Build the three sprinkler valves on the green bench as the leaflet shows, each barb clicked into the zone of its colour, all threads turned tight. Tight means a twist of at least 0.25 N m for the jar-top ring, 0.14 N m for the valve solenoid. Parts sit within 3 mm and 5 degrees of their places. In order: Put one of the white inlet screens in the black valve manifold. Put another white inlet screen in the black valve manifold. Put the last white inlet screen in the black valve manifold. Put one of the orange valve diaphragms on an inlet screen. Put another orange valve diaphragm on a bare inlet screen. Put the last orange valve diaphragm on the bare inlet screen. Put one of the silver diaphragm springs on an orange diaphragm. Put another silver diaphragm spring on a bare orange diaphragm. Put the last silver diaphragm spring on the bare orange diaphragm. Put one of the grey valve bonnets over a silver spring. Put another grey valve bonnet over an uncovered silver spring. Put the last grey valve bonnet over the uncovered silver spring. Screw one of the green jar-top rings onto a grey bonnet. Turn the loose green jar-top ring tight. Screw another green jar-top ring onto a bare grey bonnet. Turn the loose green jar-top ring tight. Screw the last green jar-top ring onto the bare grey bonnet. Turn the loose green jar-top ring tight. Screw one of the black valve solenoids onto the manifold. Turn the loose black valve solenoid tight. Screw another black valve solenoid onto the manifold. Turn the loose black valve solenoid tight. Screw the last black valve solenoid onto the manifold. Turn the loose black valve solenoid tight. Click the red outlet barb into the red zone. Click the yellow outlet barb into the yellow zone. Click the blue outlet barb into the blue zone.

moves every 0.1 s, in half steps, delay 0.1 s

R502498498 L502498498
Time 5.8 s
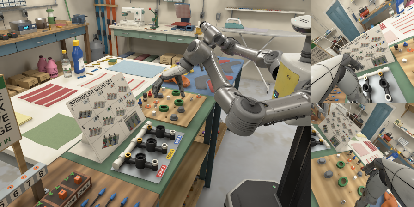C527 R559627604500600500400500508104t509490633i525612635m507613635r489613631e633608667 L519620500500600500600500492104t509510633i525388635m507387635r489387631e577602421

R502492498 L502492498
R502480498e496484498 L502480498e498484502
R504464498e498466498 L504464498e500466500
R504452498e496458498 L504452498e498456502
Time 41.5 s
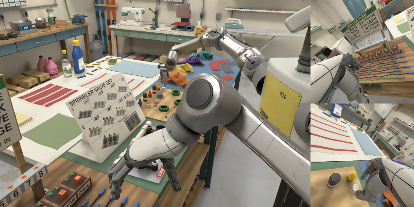C527 R519667648500600500473500596019t515526634i517576635m507547580r489544571e592575583 L498599344500600500600500503104t509510633i525388635m506387635r489387631e583575282

hold
R502496496
R500496494
R502496496
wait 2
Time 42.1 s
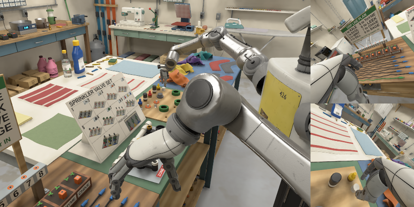C527 R519667647500600500473500596019t515526634i517576635m507547580r489544571e592575583 L498599344500600500600500503104t509510633i525388635m507387635r489387631e583575282

R501510499
R501524499
R501530499
R501528499
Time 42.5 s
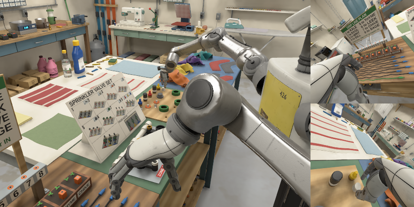C527 R519671647500600500473500596019t515526634i517576635m507547580r489544571e591577583 L498599344500600500600500503104t509510633i525388635m507387635r489387631e583575282

R501516499
hold
hold
Rt500502500i499498500
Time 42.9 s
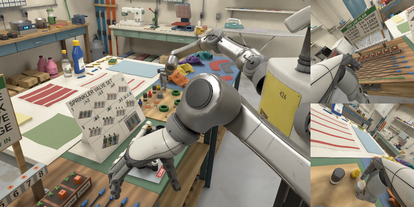C527 R519675647500600500473500596019t515526634i517576635m507547580r489544571e590579583 L498599344500600500600500503104t509510633i525388635m507387635r489387631e583575282

Rt501505500i500495500
Rt501505500
Rt501505500i500494500
Rt501504500i500495500
Rt501504500i500495500
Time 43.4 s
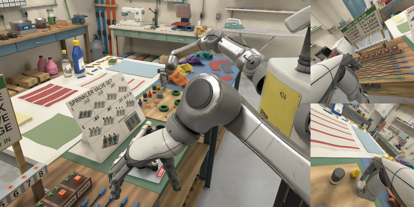C527 R519675647500600500473500596012t515531634i517571636m507547580r489544571e590579583 L498599344500600500600500503104t509510633i525388635m507387635r489387631e583575282

Rt500500499i500498500
Rt500505498i500494498m500500499r500500499
Rt501510497i502489496m500500496r500500497
Rt501513497i502487496
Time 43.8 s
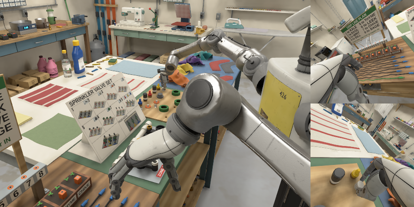C527 R519674647500600500473500596010t516532634i516569636m507547580r489544571e590579583 L498599344500600500600500503104t509510633i525388635m507387635r489387631e583575282

Rt501513497i502489497m500500497r500500497
Rt501513497m500500497r500500497
Rt501512497m500500497r500500497
Rt501511497m500500497r500500497
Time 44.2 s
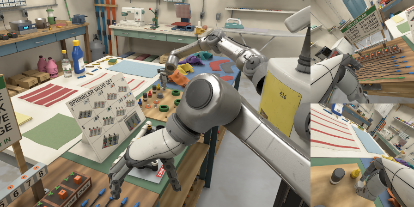C527 R519675647500600500473500596008t516534634i517568635m507547576r489544567e590579583 L498599344500600500600500503104t509510633i525388635m507387635r489387631e583575282

Rt501511497m500500497r500501497
R503492497t501511497m500500497r500501497
R502466493t501511497m500500497r500501497
R500438486t501511497m500500497
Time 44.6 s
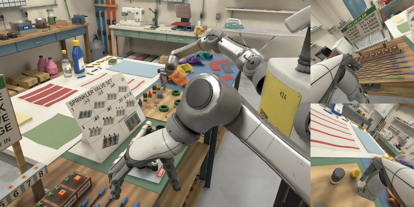C527 R519674647500600500473500596008t516534634i517568635m507548572r489545563e590579583 L498599344500600500600500503104t509510633i525388635m507387635r489387631e583575282

R501420466500496500500t501511497m500501497r500501498
R500418439500492500500t501511497
R500436415500488500500t501511497r500501499
R497458401499486499500t501511497
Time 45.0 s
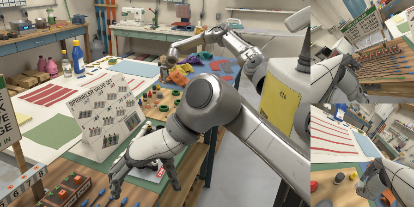C527 R518659640499600501470499595008t516534634i517568635m507548568r489546561e597568583 L498599344500600500600500503104t509510633i525388635m507387635r489387631e583575282

R496480391499486499500t501511497
R496492388499484499500t501511497
R496498388499484499500t501511497
R498498387499486499500t501511497
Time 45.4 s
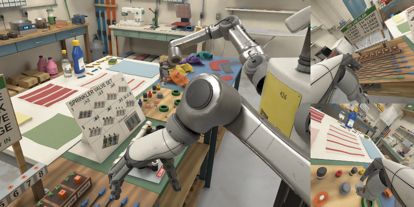C527 R517654617499600502460498592008t516534634i517568635m507549568r489546560e604561582 L498599344500600500600500503104t509510633i525388635m507387635r489387631e583576282

R498498387499486499500t501511497
R498498387497484500500t501511497
R498500387496484498500t501511497
R496500388497484497500t501511497
